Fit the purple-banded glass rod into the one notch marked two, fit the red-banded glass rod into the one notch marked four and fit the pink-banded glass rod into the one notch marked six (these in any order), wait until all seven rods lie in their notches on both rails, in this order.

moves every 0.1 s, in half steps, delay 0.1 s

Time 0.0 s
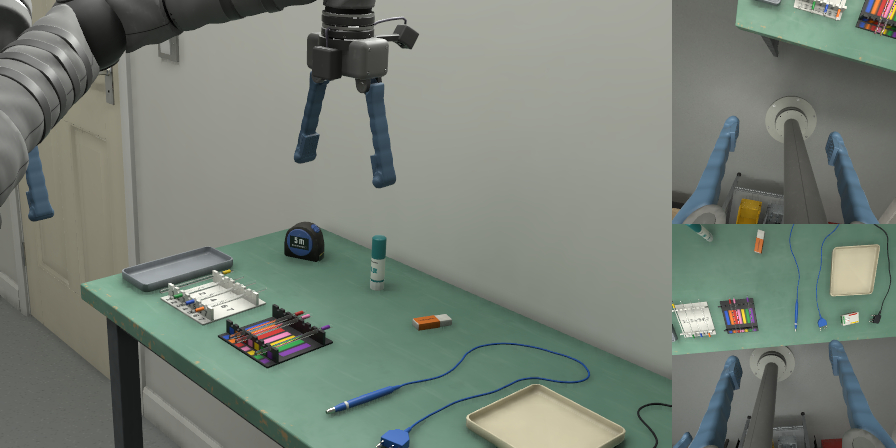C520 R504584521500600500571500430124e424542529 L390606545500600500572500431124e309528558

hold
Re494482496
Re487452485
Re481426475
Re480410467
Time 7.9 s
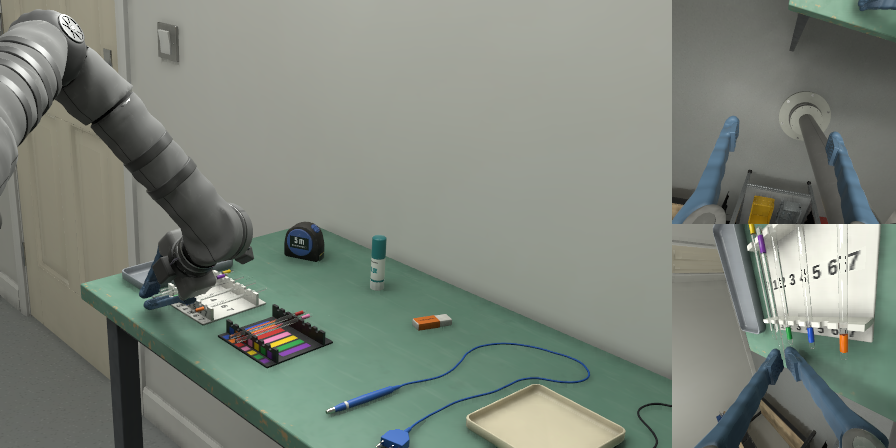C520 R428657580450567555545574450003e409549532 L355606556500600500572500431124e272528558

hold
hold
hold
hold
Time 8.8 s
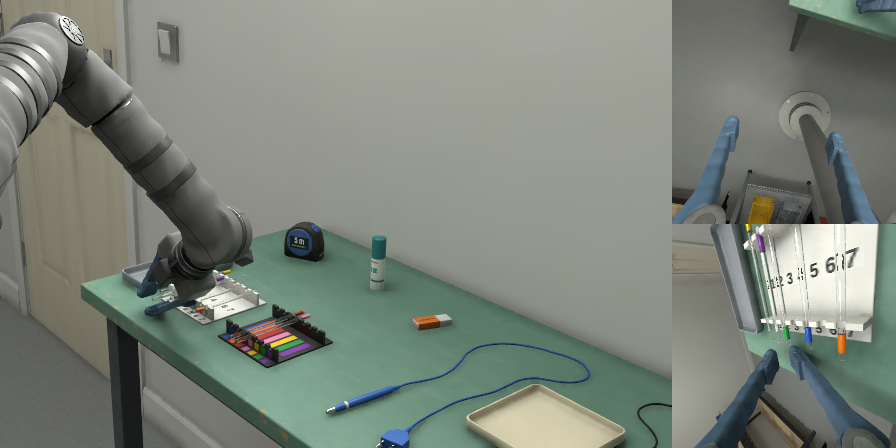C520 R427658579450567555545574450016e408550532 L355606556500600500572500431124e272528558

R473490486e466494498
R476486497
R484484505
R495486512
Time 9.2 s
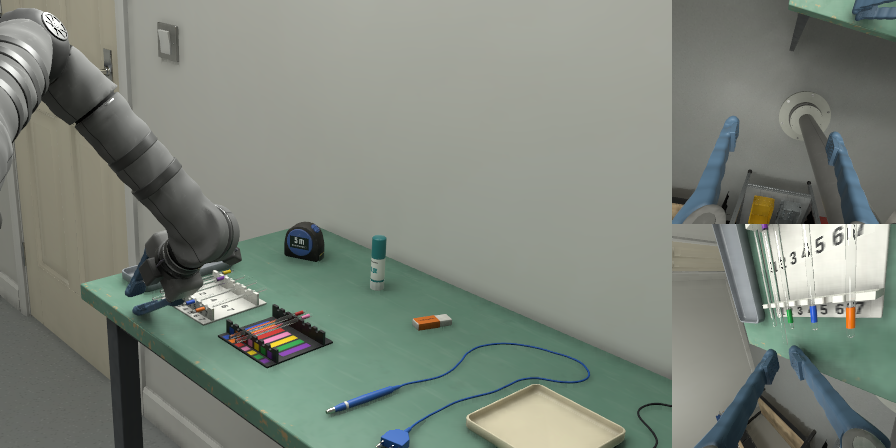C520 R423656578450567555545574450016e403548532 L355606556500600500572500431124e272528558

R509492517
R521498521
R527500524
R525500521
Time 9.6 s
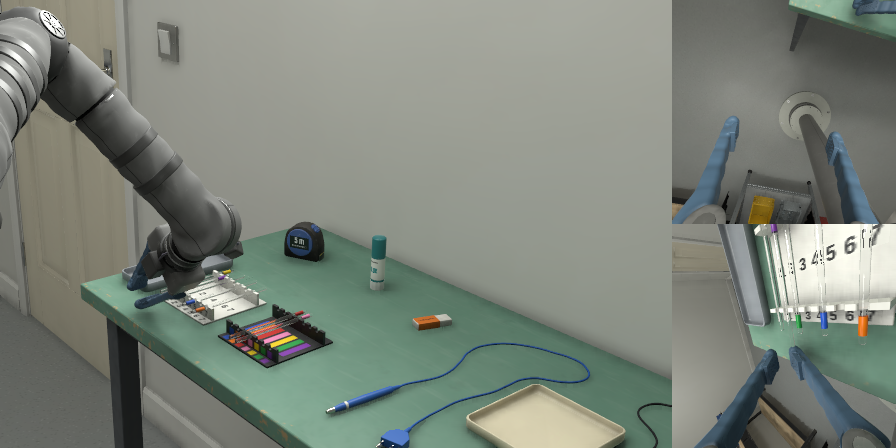C520 R425655581450567555545574450016e403548532 L355606556500600500572500431124e272528558

R517500517502500500500
R510500509
hold
hold
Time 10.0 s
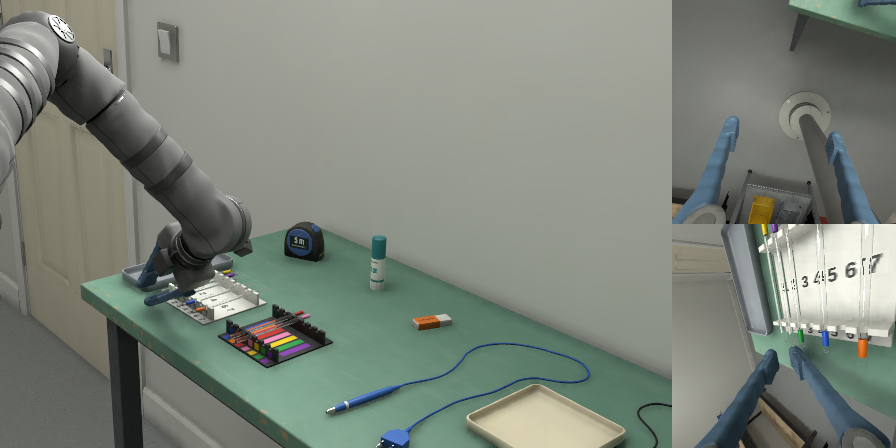C520 R427655583450567555545575451016e406550532 L355606556500600500572500431124e272528558

hold
R496484496500500500495
R495466488
R510450465
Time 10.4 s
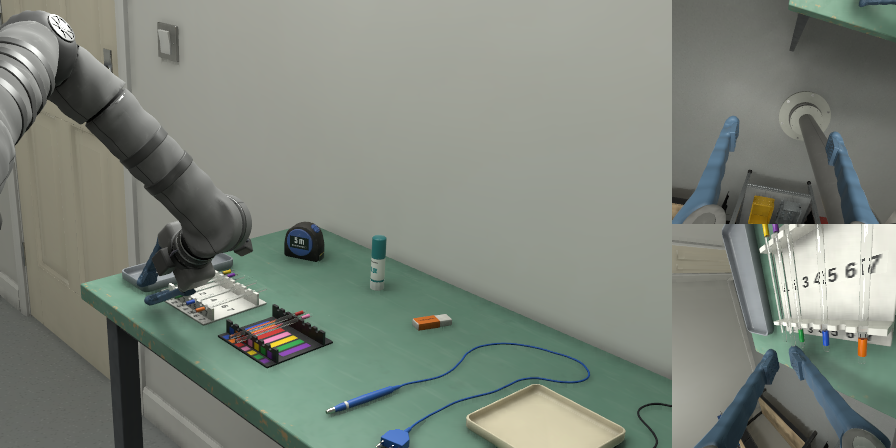C520 R427653583450567555545575451016e405548532 L355606556500600500572500431124e272528558

R535446442498500498500
R565462424e557454485
R587478415498500500500e585466485
R599492410498500500500e605478484
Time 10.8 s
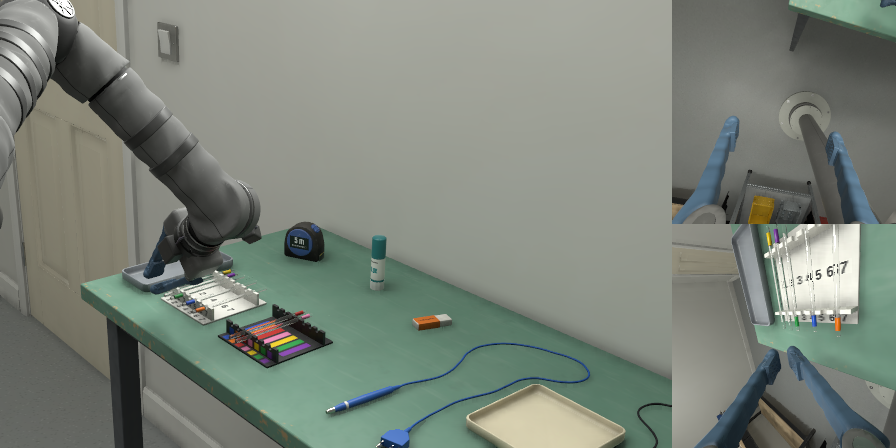C520 R435646572451568555546574450011e411541530 L355606556500600500572500431124e272528558

R603498408498500500500e599498488
R604502406e587516491
R604504406496500500500e574532494
R601510408496502498500e579532491
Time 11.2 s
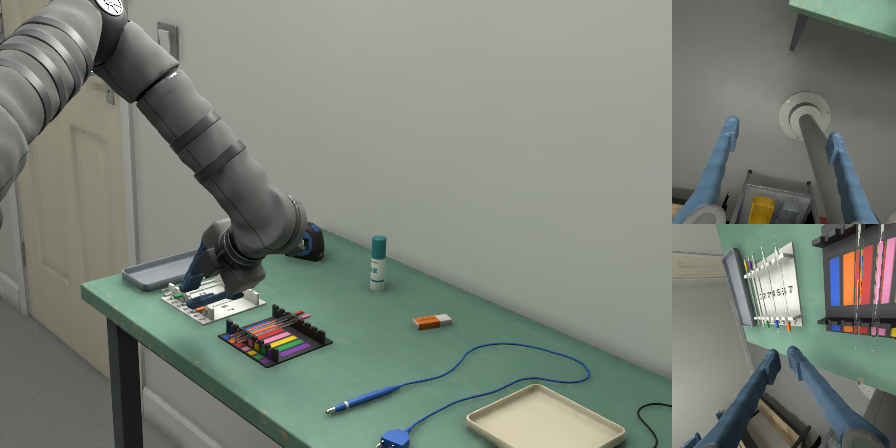C520 R453646557451568555546573449011e427542528 L355606556500600500572500431124e272528558

R593510413
R574512428
R555510447
R532506470
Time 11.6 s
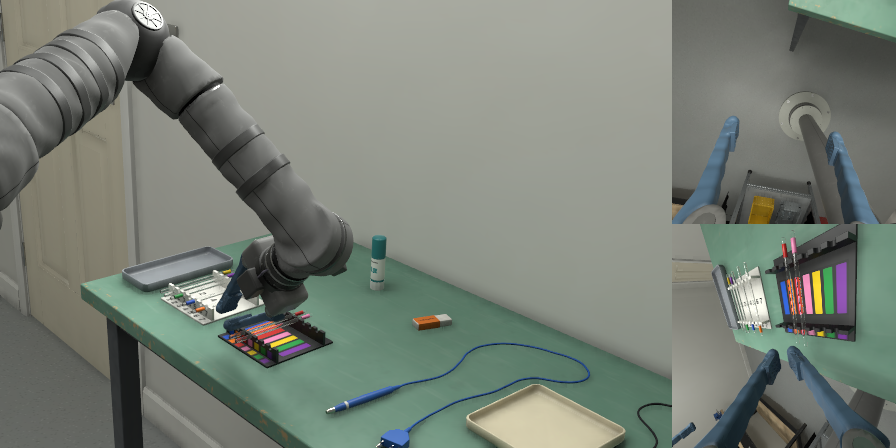C520 R466648544452569554546572448011e439545525 L355606556500600500572500431124e272528558

R515504485
hold
hold
R500500500
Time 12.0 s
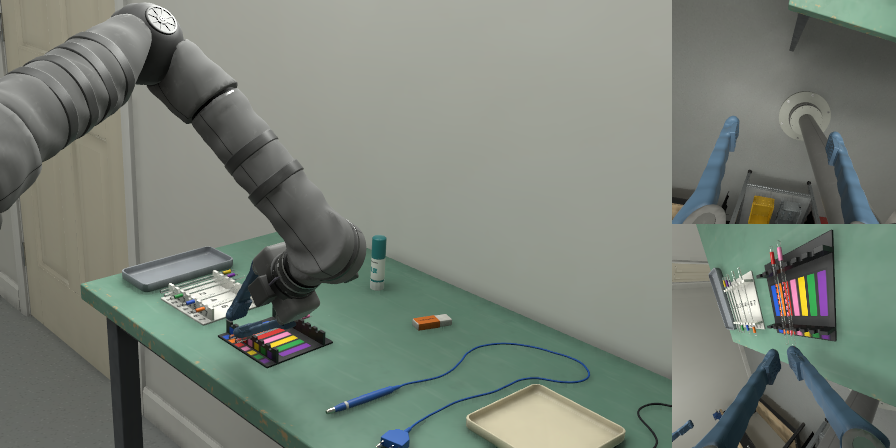C520 R468648542452569554546572448011e441545525 L355606556500600500572500431124e272528558

hold
R500508502
R498522502
R496538506
R491548512e483556519
R487546515e475560523
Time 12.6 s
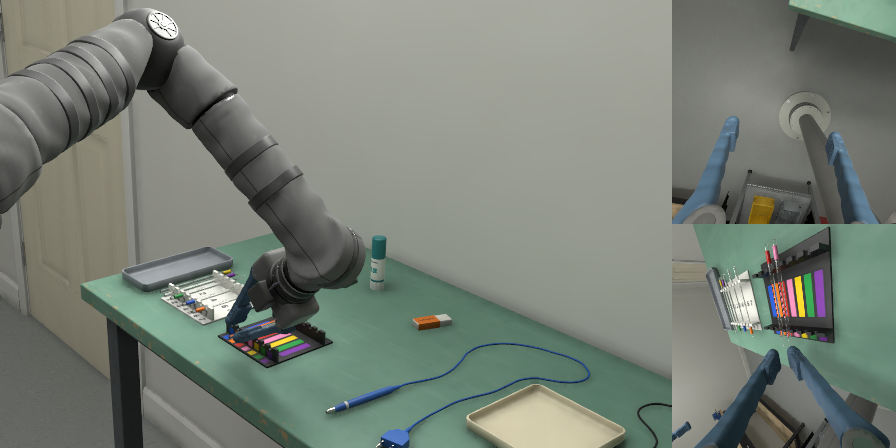C520 R468651543452569554546572448011e442548525 L355606556500600500572500431124e272528558

R487534515
R489522511
hold
R496506504
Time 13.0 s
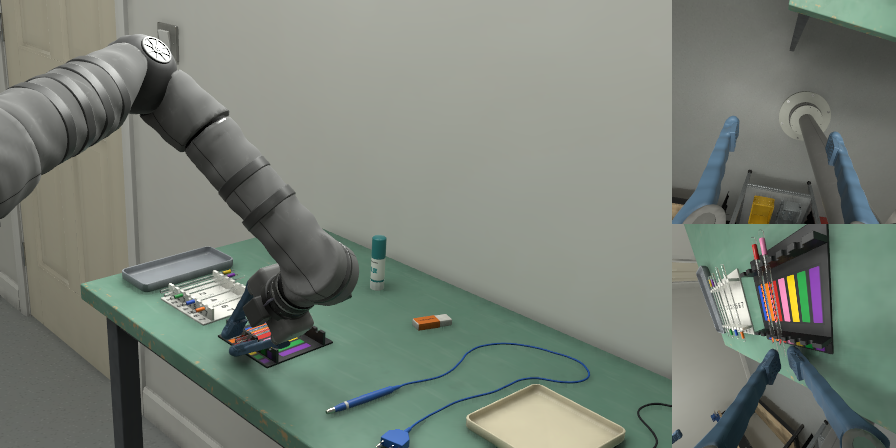C520 R466658545452569554546572448011e438556528 L355606556500600500572500431124e272528558

hold
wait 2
R500500500500500500495
hold
hold
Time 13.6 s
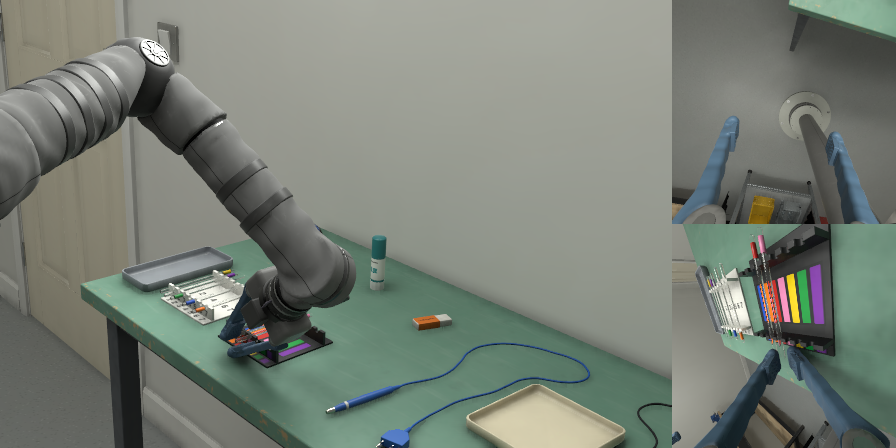C520 R465658546452569554546572448011e438556528 L355606556500600500572500431124e272528558

hold
hold
hold
hold
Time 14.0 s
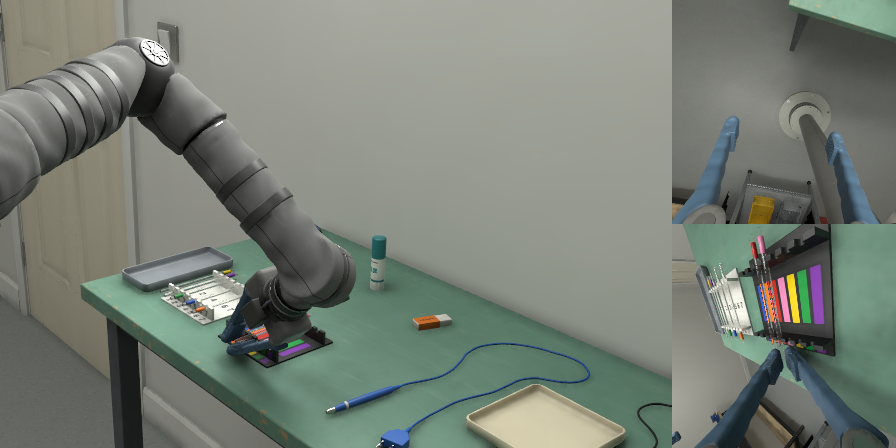C520 R465658546452569554546572448004e438556528 L355606556500600500572500431124e272528558

hold
R500484500
R496468504
R477450519
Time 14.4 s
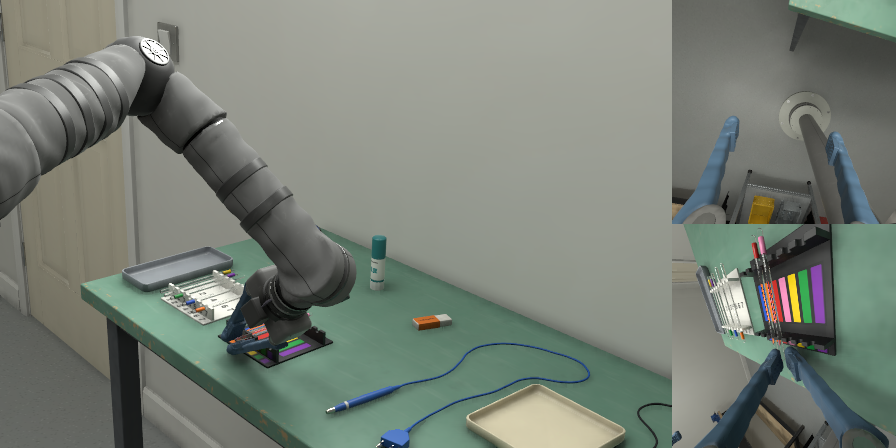C520 R465657546452569554546572448004e438556528 L355606556500600500572500431124e272528558

R454442539500498500500
R426454564
R407474581
R399496586498498500500e383504519
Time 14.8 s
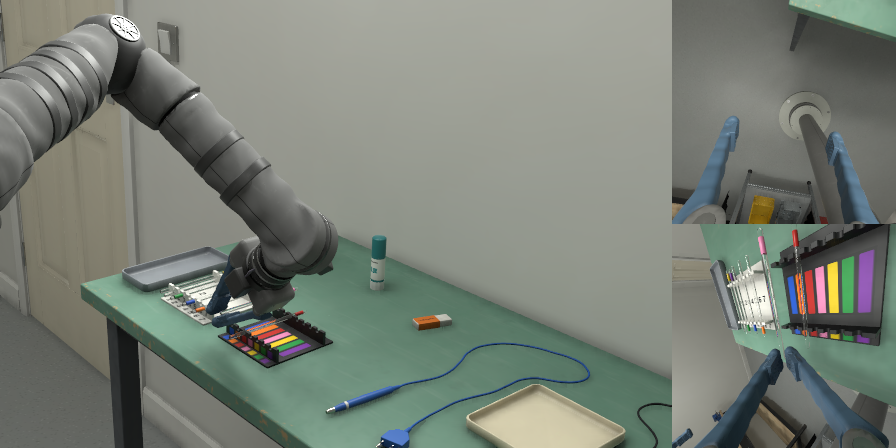C520 R455648554452569554546572448004e424549531 L355606556500600500572500431124e272528558

R401510584500498500500
R418516567500498500500
R439516551
R464512530
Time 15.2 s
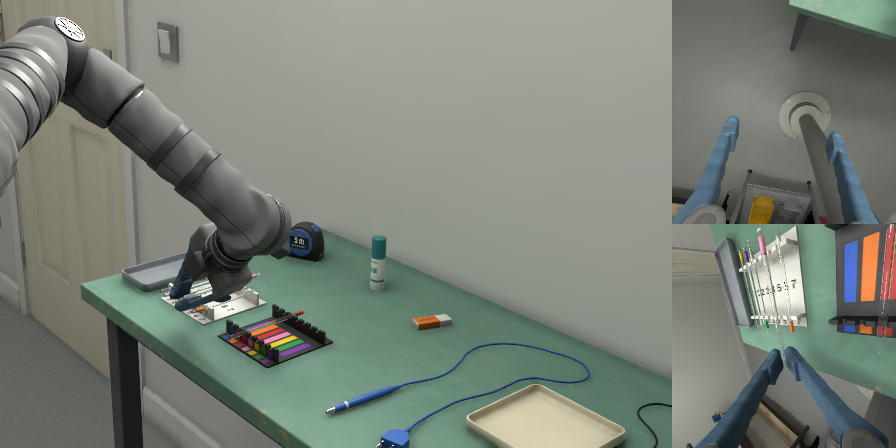C520 R441650566452570553547571448004e408552533 L355606556500600500572500431124e272528558

hold
hold
hold
hold
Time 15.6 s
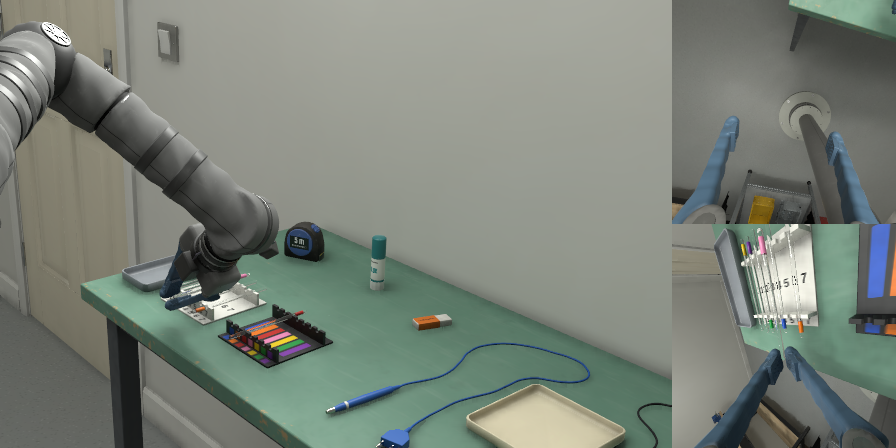C520 R439651568452570553547572448004e406553533 L355606556500600500572500431124e272528558

R500508502
R502518502
R502526502
R502530500
R500528500
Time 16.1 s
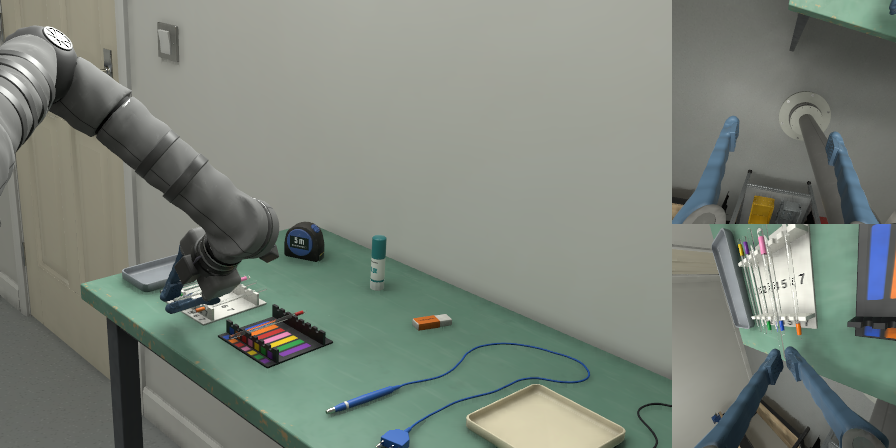C520 R439654568452570553547572448004e406556533 L355606556500600500572500431124e272528558

R500522502
R500516500
R500510500502500500510
hold
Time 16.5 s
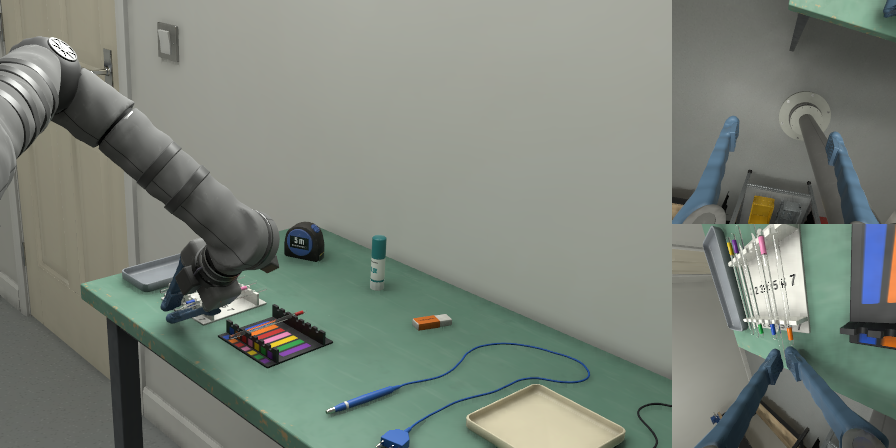C520 R439657568452570553547572449004e407558534 L355606556500600500572500431124e272528558

hold
hold
hold
hold
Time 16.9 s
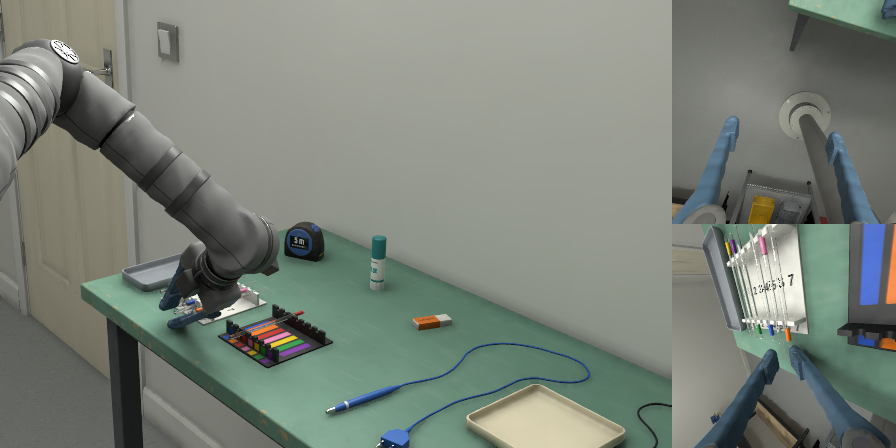C520 R439658568452569554547572449016e407558534 L355606556500600500572500431124e272528558

R490500491498502500500
R481498483
R473496480
R471490486e476482497
R476488497e482478497
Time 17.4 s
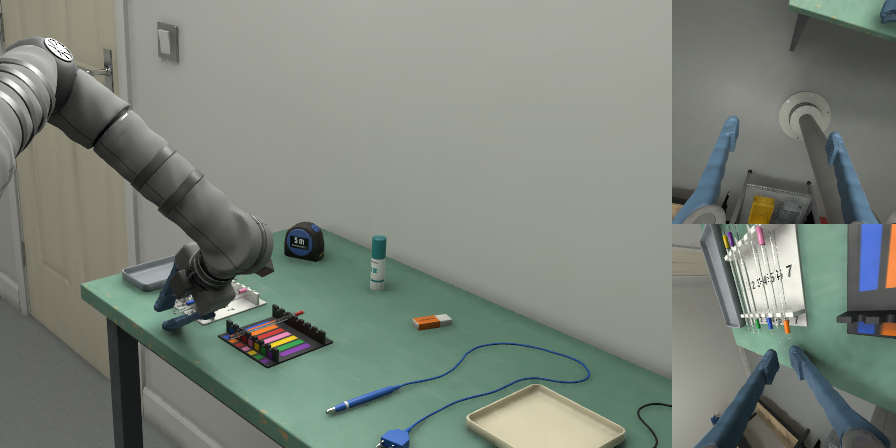C520 R436658566452570554547572448016e404557533 L355606556500600500572500431124e272528558

R484484505e490476495
R497488514e500484498
R507492516
R519498521
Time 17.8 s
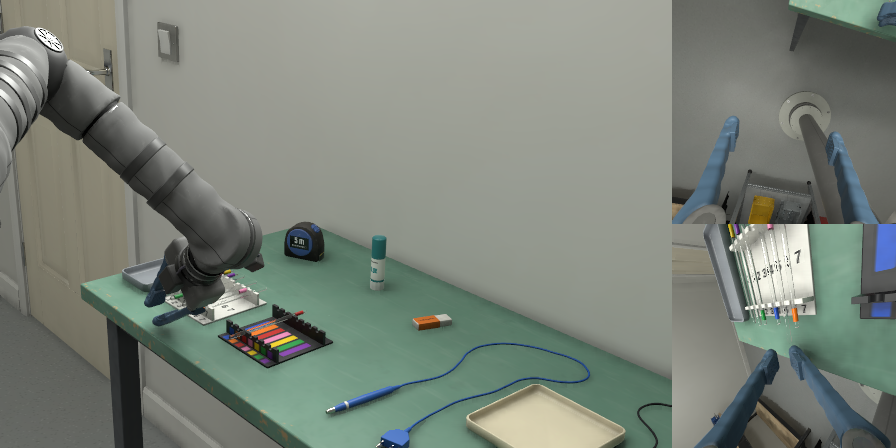C520 R434655567452570554546572448016e403554533 L355606556500600500572500431124e272528558

R525500523
R525500521
R519500517
hold
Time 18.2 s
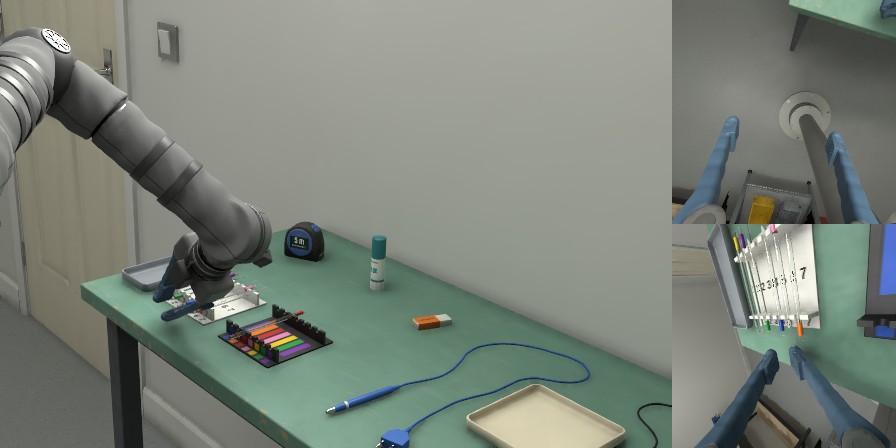C520 R437655570452570553546572448016e406555533 L355606556500600500572500431124e272528558

hold
hold
hold
R496486496500500498495
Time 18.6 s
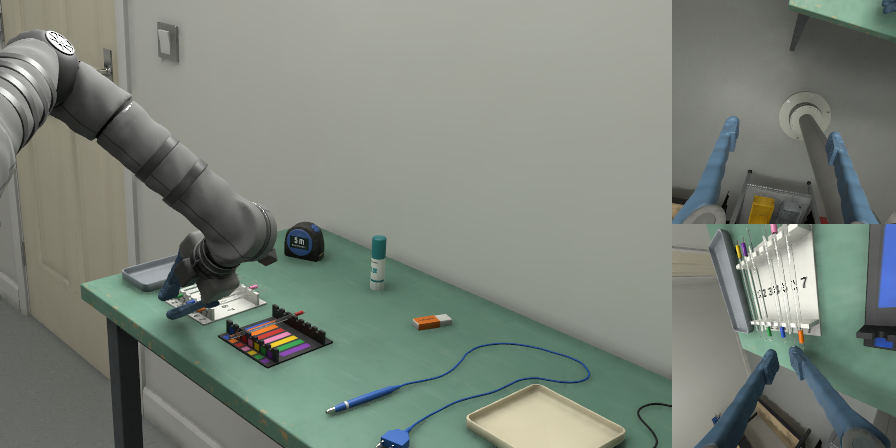C520 R438655571452570553546572448016e406556533 L355606556500600500572500431124e272528558

R495472490
R505454474
R523448457500500500500
R549458441
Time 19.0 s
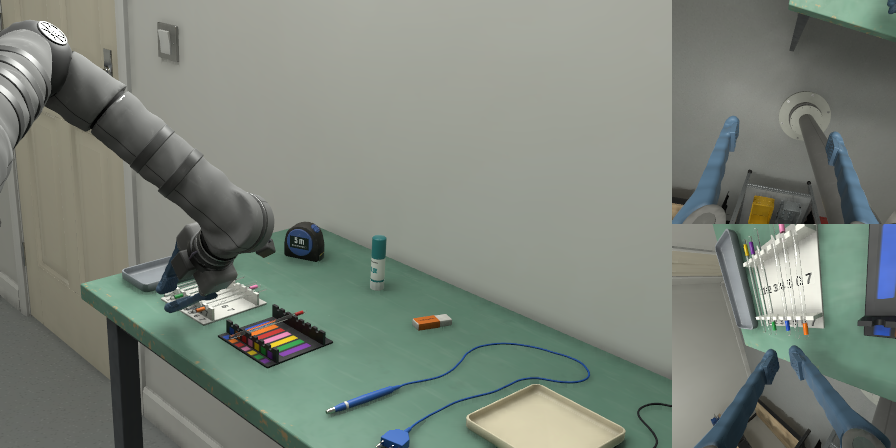C520 R439649568453570554547571448011e405551532 L355606556500600500572500431124e272528558

R572474432e589466489
R588490427500500502500
R594498425
R590506427
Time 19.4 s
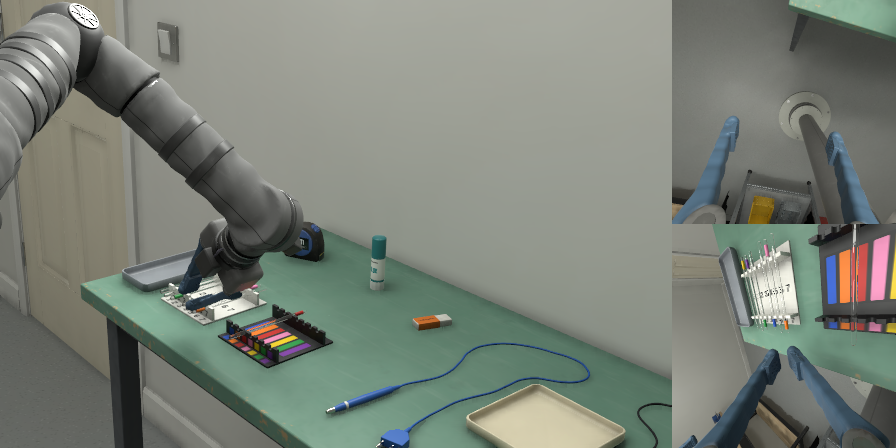C520 R452646557453570554546572448011e420546531 L355606556500600500572500431124e272528558

R582512433
R565514446
R546512459
R525508475
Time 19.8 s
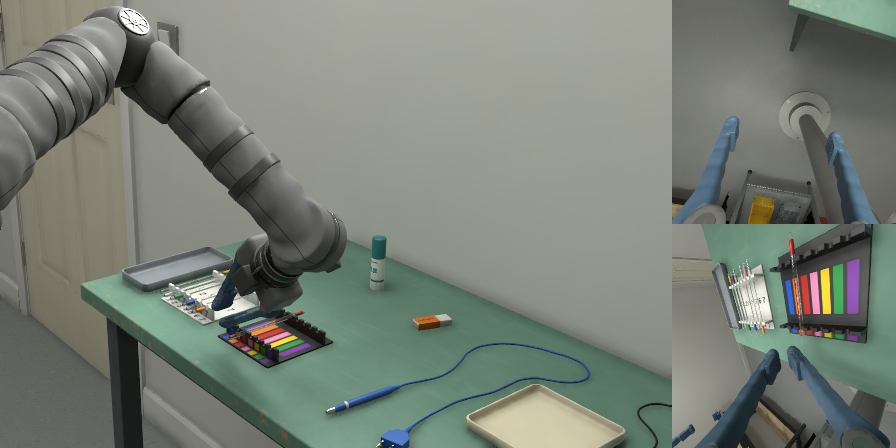C520 R464648547452569554546572448011e434547528 L355606556500600500572500431124e272528558

hold
hold
hold
hold
R500514500
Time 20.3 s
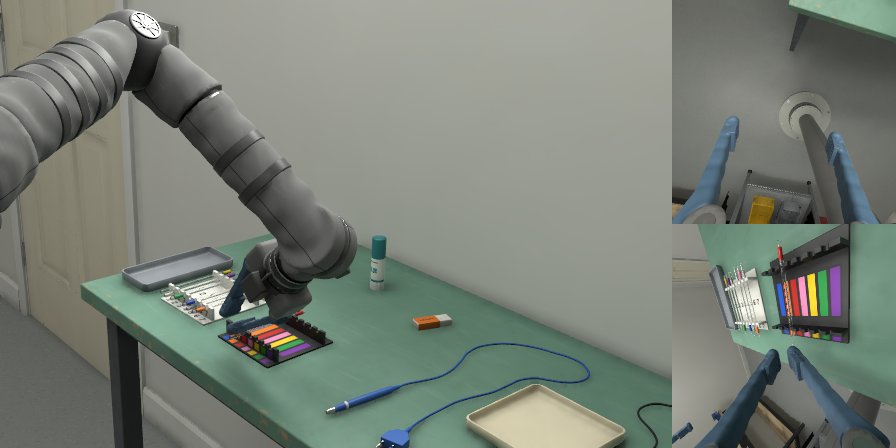C520 R465648546452570554546572448011e436548527 L355606556500600500572500431124e272528558

R500530502
R494544508
R489548513
R487540515e481546513
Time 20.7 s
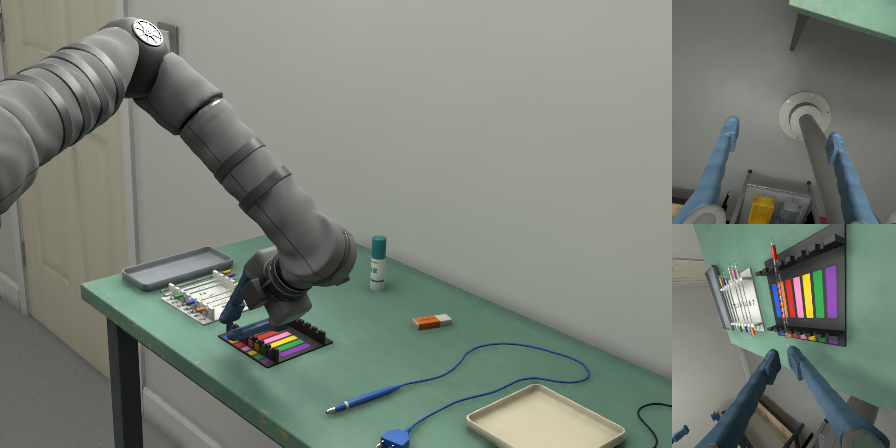C520 R465653546452570554546572448011e436553528 L355606556500600500572500431124e272528558

R489528513e477542513
R491516510
hold
R498504504
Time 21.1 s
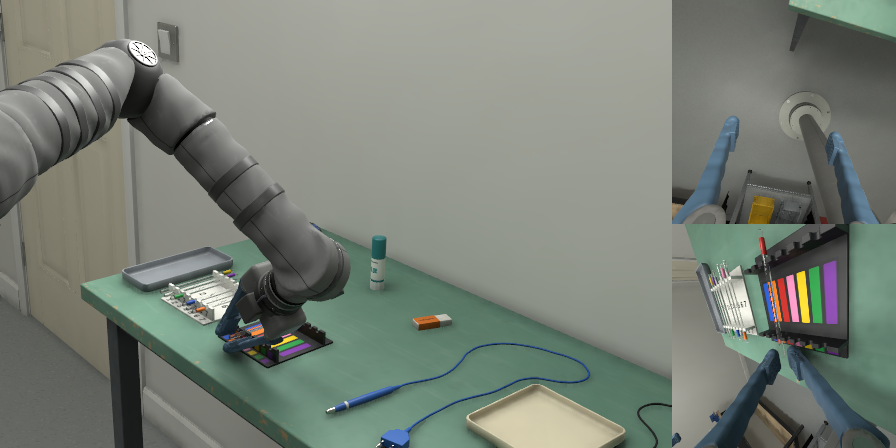C520 R463658548452570554546572448011e433558530 L355606556500600500572500431124e272528558

hold
hold
R500500500500500500495
hold
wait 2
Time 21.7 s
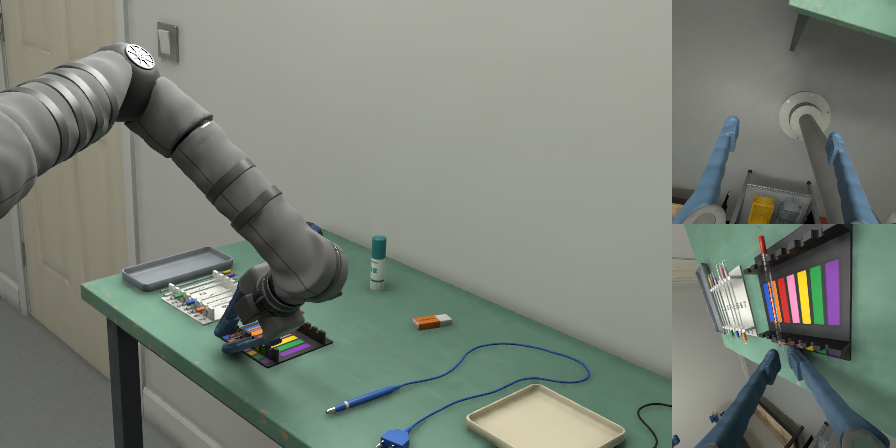C520 R463658548452570554546572448011e433558530 L355606556500600500572500431124e272528558

hold
hold
hold
hold
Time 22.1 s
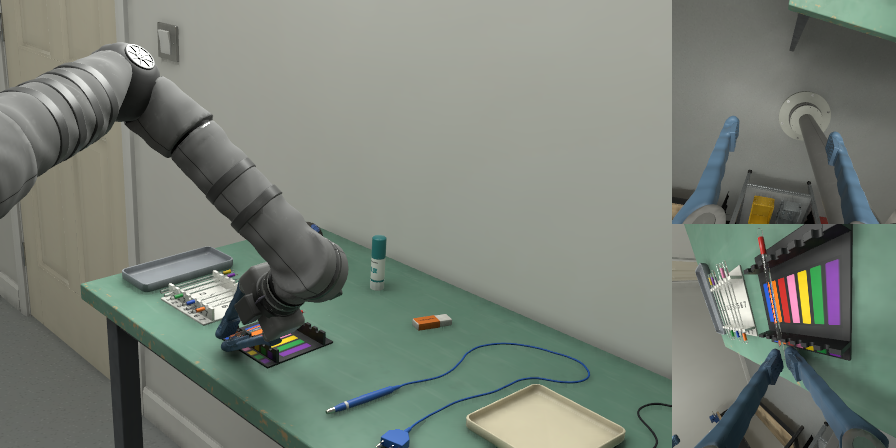C520 R463658548452570554546572448004e433558530 L355606556500600500572500431124e272528558

R500488500
R498474502
R485454513
R468442528
